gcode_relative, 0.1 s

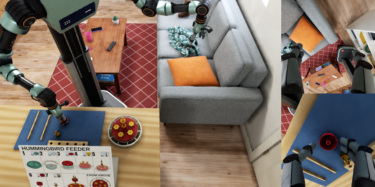R 265 -391 52, 0 0 -100, 99 -16 0, 64, tips 0 -41 145, 12 39 147, -12 40 147. L 598 485 276, 0 0 -100, 0 -100 0, 126, tips 0 75 145, 12 -74 147, -12 -74 147. Base. Camera 1045 -491 1111, -42 43 -80, 74 67 -3

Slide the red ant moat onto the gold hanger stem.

T1 G91 G1 X-0.5 Y0.1 Z-6.8 A0.0 B0.0 C0.0 S64.3
